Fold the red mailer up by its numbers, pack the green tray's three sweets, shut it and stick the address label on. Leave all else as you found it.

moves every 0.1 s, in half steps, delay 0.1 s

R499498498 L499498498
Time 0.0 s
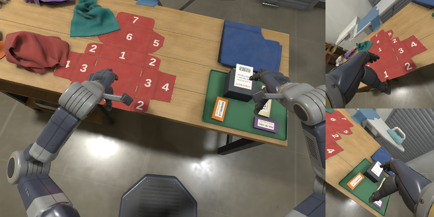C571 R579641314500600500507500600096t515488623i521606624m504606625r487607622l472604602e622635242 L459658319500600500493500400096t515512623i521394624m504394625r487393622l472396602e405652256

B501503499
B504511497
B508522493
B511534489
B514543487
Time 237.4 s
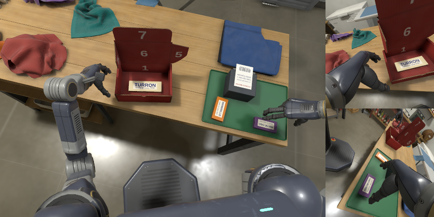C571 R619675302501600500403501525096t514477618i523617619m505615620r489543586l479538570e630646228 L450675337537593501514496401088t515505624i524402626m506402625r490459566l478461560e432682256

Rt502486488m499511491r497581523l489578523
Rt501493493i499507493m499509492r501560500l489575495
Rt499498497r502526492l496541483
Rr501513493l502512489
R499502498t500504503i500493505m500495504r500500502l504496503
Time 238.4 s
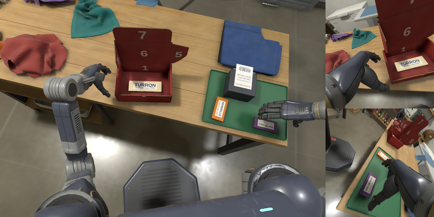C571 R619684302500600500403501524096t515478618i521613621m504614621r488614618l473608599e629650228 L450675337537593501514496401088t515505624i524402626m506402625r490459566l478461560e432682256

R499536498t500503502
R499534498t500501501i500498501
R500530500t500499499i500496502m500497501
R499528498t500499499i500500501m500499500
R499528498t500502501i500501499l499502499
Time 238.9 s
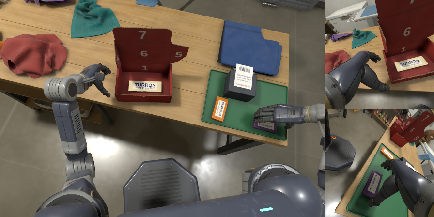C571 R619692303499600500403499524096t515480619i521609622m504611623r488612619l473607600e626654228 L450675337537593501514496401088t515505624i524402626m506402625r490459566l478461560e432682256

R499526498
R497524499
R497522499l500501499
R499520498
R499512498
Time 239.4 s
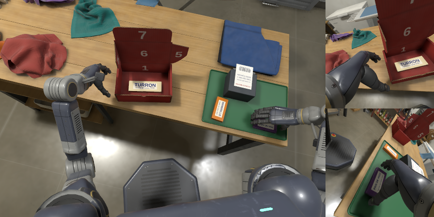C571 R619700303499600500403499524096t515482620i521610621m504611622r488612619l472608600e625657228 L450675337537593501514496401088t515505624i524402626m506402625r490459566l478461560e432682256

hold
Rl500501499
R499498498t500504502i500499501m500497502r499494502l500495503
Rt500512504i500491504m500489503r499486502
Rm500489502l499495503
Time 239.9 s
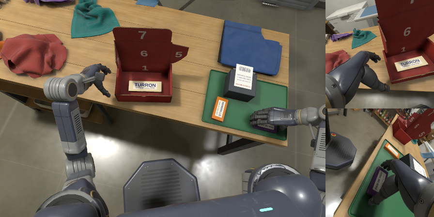C571 R619701303499600500403499524096t515489623i521606624m504604625r487602621l473600604e624657228 L450675337537593501514496401088t515505624i524402626m506402625r490459566l478461560e432682256

Rt500509502i500491503m500490501r500493501
Rt500499500i500499501m500497501r501498501l499499501
Rt500504502i500502500m500497501r501498501
Rt500510503i500500501
Rt500513503i500496501m500497500r500499500
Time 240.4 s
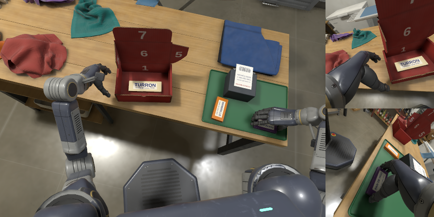C571 R619701303500600500403500524096t515489623i521604625m504601626r487601622l472598605e624657228 L450675337537593501514496401088t515505624i524402626m506402625r490459566l478461560e432682256

R499496498
R499474498t500514503i500495502m500493500l501498501e508486498
R499448498e515476500
R498438496m500494500r500498500e513476500
R497444497t499512503e512480503
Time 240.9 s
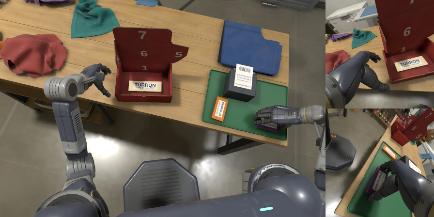C571 R620692303500600500403500524095t516491624i521603625m504600625r487600621l473597606e627653228 L450675337537593501514496401088t515505624i524402626m506402625r490459566l478461560e432682256

R497462499
R497482499
R499492498
hold
R499498498
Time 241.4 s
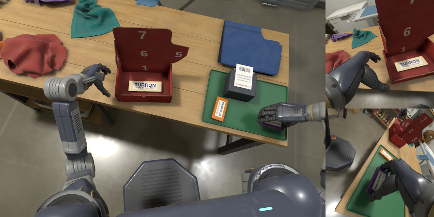C571 R619687303499600500403499524096t515491624i521603625m504600625r487600621l473596606e628651228 L450675337537593501514496401088t515505624i524402626m506402625r490459566l478461560e432682256

hold
R492498502
R455492512500498500500
R416488523502496499500
R397486530502494499500e499508527
R395484531500494500500
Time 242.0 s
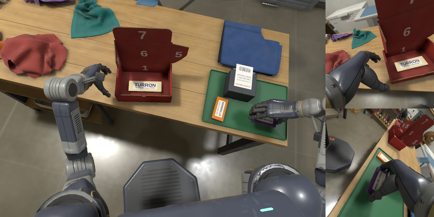C571 R605685307500600500402500521096t515491624i521603625m504600625r487600621l473596606e627653232 L450675337537593501514496401088t515505624i524402626m506402625r490459566l478461560e432682256

R397484530500496500500
R397484530500496500500
R398484532500496500500e501500559
R398484532501496502500e501494564
R397486530501494502500e495496571
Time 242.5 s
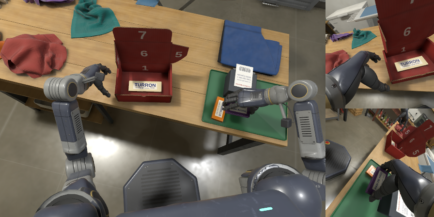C571 R577681316500600500401500517096t515491624i521603625m504600625r487600621l473596606e627654247 L450675337537593501514496401088t515505624i524402626m506402625r490459566l478461560e432682256

R397486530e489496578
R397484530502496499500e485492582
R397484530503494501500e480488586
R398488532e472488588
R399492533500496500500t498512502r500497501e464488589
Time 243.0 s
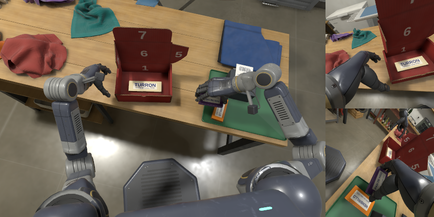C571 R546678325500600500401500512096t515491624i521603625m504600625r487600621l473596606e622651270 L450675337537593501514496401088t515505624i524402626m506402625r490459566l478461560e432682256

R399494533500494500500e455486589
R399496533501494502500e449484585
R400498535503496501500t499512503r500498500
R400498535503496501500
R400498535501494502500
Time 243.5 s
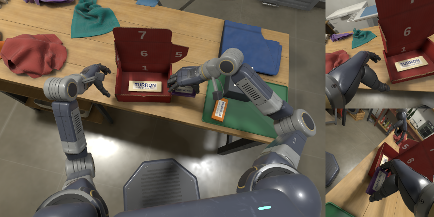C571 R520678334500600500400500507096t514490624i521602625m504600625r487600621l473596606e607647293 L450675337537593501514496401088t515505624i524402626m506402625r490459566l478461560e432682256

R401498534500494500500e423480566
R400498535502494499500e420474561
R401498533503494501500e414478553
R403508534503496501500e412484543
R413524531503496501500
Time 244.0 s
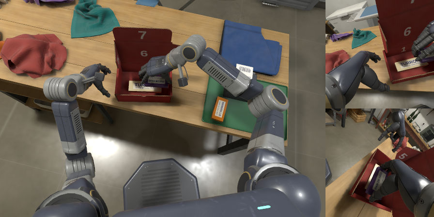C571 R490679344501600500400501501096t514490624i521602625m504600625r487600621l473596606e584641308 L450675337537593501514496401088t515505624i524402626m506402625r490459566l478461560e432682256

R445556519
R479582507
R500580500500500500500
R504556498e496522491
R502528499
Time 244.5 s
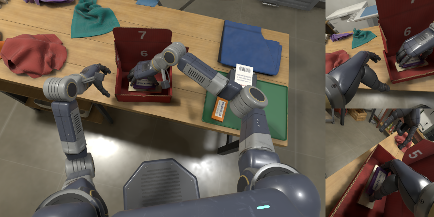C571 R485696346501600500400501500096t514490624i521602625m504600625r487600621l473596606e575648307 L450675337537593501514496401088t515505624i524402626m506402625r490459566l478461560e432682256

R502508499t500509502i500497501m500496500
Rt500503501i500499500m500499500r500499500
Rt500499500i500501500m500501500r500501500l500501500
Rt500498499i500502499m500502500r500503500l500502499
Rt500498499i500503499m500504500r500504500l500503498
Rt500497499i500505498m500505500r500505500l500505498
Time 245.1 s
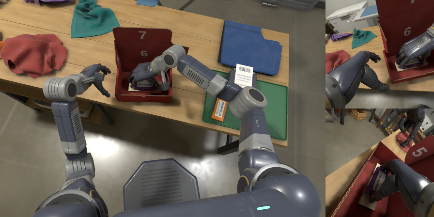C571 R485697346500600500400500500096t515488623i521603625m504602625r487602621l473596606e576649307 L450675337537593501514496401088t515505624i524402626m506402625r490459566l478461560e432682256

Ri500505498m500506499r500506499l499509495
Rt500499500i500505498
Ri501505497
Ri501503498l500502499
R501498497t501501500i500501499
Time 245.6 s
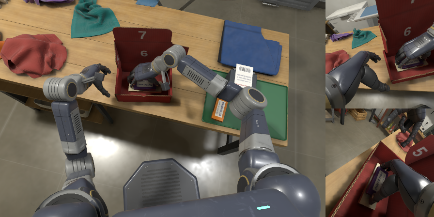C571 R485697346501600500400501500096t515485622i521606624m504608624r487609620l472606601e576649307 L450675337537593501514496401088t515505624i524402626m506402625r490459566l478461560e432682256

hold
Ri500502499
hold
Ri500504498
Ri500505497
R504498498
hold
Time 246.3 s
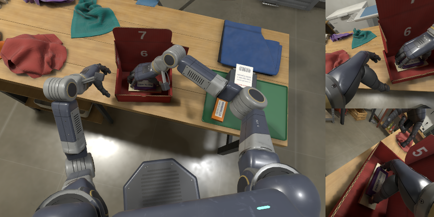C571 R485697346501600500400501500096t515486622i521605624m504608624r487609620l472606601e576649307 L450675337537593501514496401088t515505624i524402626m506402625r490459566l478461560e432682256

Ri500503498
hold
hold
R501464497
R505430496
R523416492501502502500
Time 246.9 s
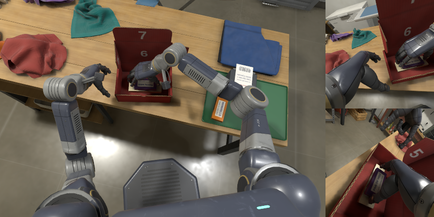C571 R486690346501600500400501500096t515486622i520604625m504608624r487609620l472606601e577646308 L450675337537593501514496401088t515505624i524402626m506402625r490459566l478461560e432682256

R545426484500506500500t500504502i501496501m500496501r500497501l500496502e547472498
R574452475500508500500t500511502i501488500m500488501r500489501l500490505e571486483
R595480467500510500500i500490500l500492504e586508462
R605492465500512500500t500515501i500493499m500487501r500487500l500497502e588518448
R604494463497512499500t499504500i500504499m500499500r500493500l500497502e585518441
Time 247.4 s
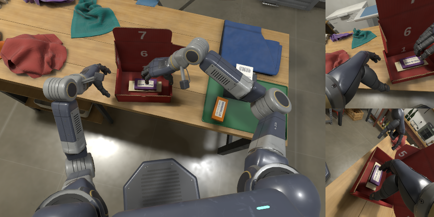C571 R506678340500600501400500509080t516499624i521591626m504596625r487596621l472598606e597645301 L450675337537593501514496401088t515505624i524402626m506402625r490459566l478461560e432682256

R602494464497512499500t500508501i500499500m500498500r500493500l500493503e577516438
R602494464500510500500t500504500i500496500m500495500l500498501e572514432
R602492464500510500500i500495500m500495500l501497501e567514425
R602492464499512498500m500495500l501498501e559512422
R602494464497512499500t500503500i500498500m500499500e553510418
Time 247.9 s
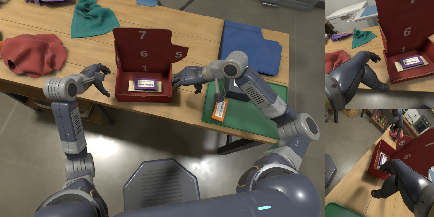C571 R534677331500600501402500520069t515506625i521589625m504590625r487590621l473592608e617649281 L450675337537593501514496401088t515505624i524402626m506402625r490459566l478461560e432682256

R602494464497510499500t500499500i500499500m500499500e547508415
R602494464500510500500i500501500e539508412
R600492465500512500500i500501500
R595494467499510498500
R583494470499508498500
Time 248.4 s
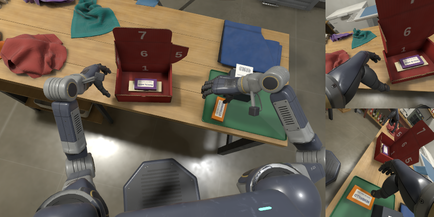C571 R562675322500600501404500530069t515505625i521589625m504589625r487590621l473590609e627652257 L450675337537593501514496401088t515505624i524402626m506402625r490459566l478461560e432682256

R557496480499506498500
R528496489
R509498496
R502500499500502500500
hold
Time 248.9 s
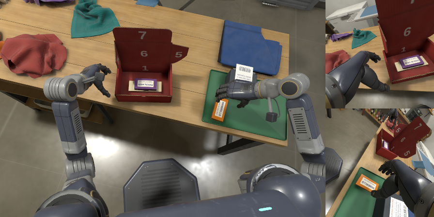C571 R570675319500600501406500533069t515505625i521589625m504589625r487590621l473590609e628653250 L450675337537593501514496401088t515505624i524402626m506402625r490459566l478461560e432682256

hold
hold
hold
R497498497
hold
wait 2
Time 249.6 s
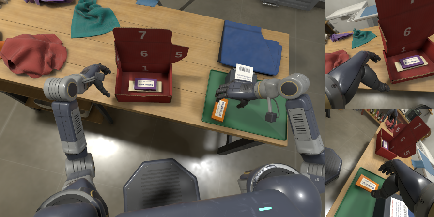C571 R570675319500600500406500533069t515505625i521589625m504589625r487590621l473590609e628653250 L450675337537593501514496401088t515505624i524402626m506402625r490459566l478461560e432682256

R499544503e492514493
R498588505498498501500e481534482
R497594503e476540482
R498578501e479534483
R500566500
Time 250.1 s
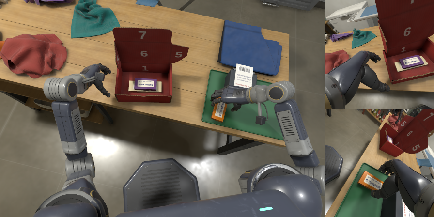C571 R570693320500600499405500532069t515505625i521589625m504589625r487590621l473590609e623660246 L450675337537593501514496401088t515505624i524402626m506402625r490459566l478461560e432682256

R499554498
R499532498
hold
hold
Rt500504500i500496500m500496500r500495500l500496500
Rt500512500i500488500m500488500r500488500l500489500
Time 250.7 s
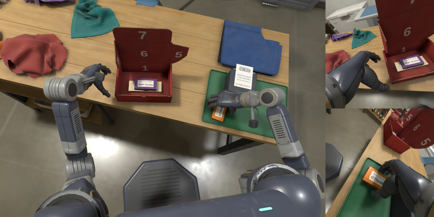C571 R570701320500600500405500532067t515505625i521588625m504588625r487588621l473589609e621663244 L450675337537593501514496401088t515505624i524402626m506402625r490459566l478461560e432682256

Ri500488500m500488500r500488500
Rt500505500i500495500m500497500r500495500l499496499
Rt500502500m500501500r500497500l499498499
Rt500507499i500498499m500500499
R499494498t500510498i500496499m500498499
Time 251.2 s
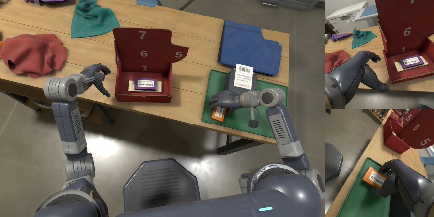C571 R570701320500600500405500532051t515514625i521579626m504580626r487578622l472578609e621663244 L450675337537593501514496401088t515505624i524402626m506402625r490459566l478461560e432682256

R499472498t500509499
R499448498t500511499i500492500m500495500l500497500
R499440498
R499444498r501498500e518474516
R498462496r501498500
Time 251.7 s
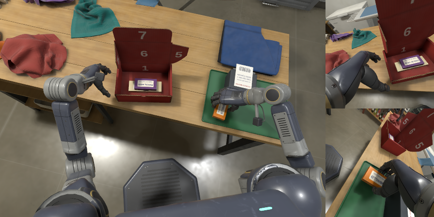C571 R570689320500600500405500532047t516515624i521577626m504578626r487578622l472575609e624659247 L450675337537593501514496401088t515505624i524402626m506402625r490459566l478461560e432682256

R499482498t500512498
R499492498
hold
hold
hold
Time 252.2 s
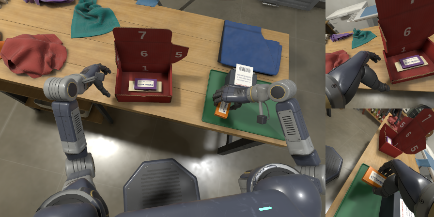C571 R570687320500600500405500532047t516516624i521577626m504578626r488577622l472575609e625658248 L450675337537593501514496401088t515505624i524402626m506402625r490459566l478461560e432682256

R465484510500516500500
R429470522500530500500
R413464527502534499500
R415466526502536499500
R415474526500536500500e487486572
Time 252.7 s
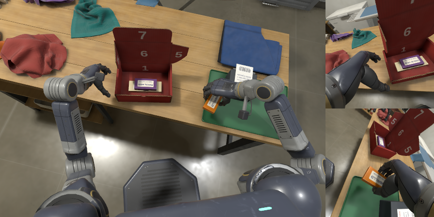C571 R551680326501600500418501557047t516516624i521577626m504578626r488577622l472575609e623657259 L450675337537593501514496401088t515505624i524402626m506402625r490459566l478461560e432682256

R417482525500536500500e479486578
R417490525500536500500e467492581
R415494526501538502500e456496582
R415496526503538501500
R417496525502536499500
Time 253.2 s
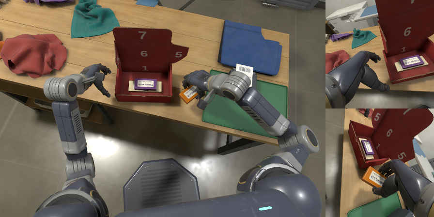C571 R530678333501600500439501579047t516516624i521577626m504578626r488577622l472575609e613654281 L450675337537593501514496401088t515505624i524402626m506402625r490459566l478461560e433682256

R417496525500536500500
R418496527501536502500
R417498525501536502500e411488570
R417496525502536499500e407480565
R417496525502536499500e401478557
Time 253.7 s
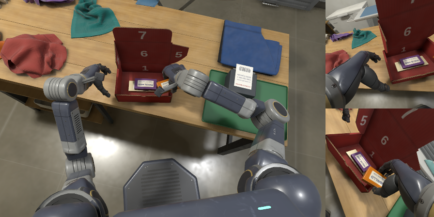C571 R508678340501600499469501595047t516516624i521577626m504578626r488577622l472575609e589651302 L450675337537593501514496401088t515505624i524402626m506402625r490459566l478461560e432682256

R417496525501536502500e396480546
R419498524501536502500e395482535
R425506524502534499500e401482524
R448534515502524499500e432502505
R470562507501512502500e467522491
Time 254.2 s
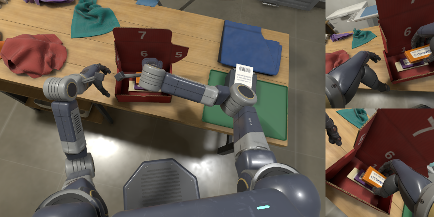C571 R487681347501600500499500600047t516516624i521577626m504578626r488577622l472575609e563647309 L449675337537593501514496401088t515505624i524402626m506402625r490459566l478461560e432682256

R489566501e492526488
R499550498
R504526498
Rt500508499i500495499m500497499r500498500
Rt500503500i500498500m500499500r500499500
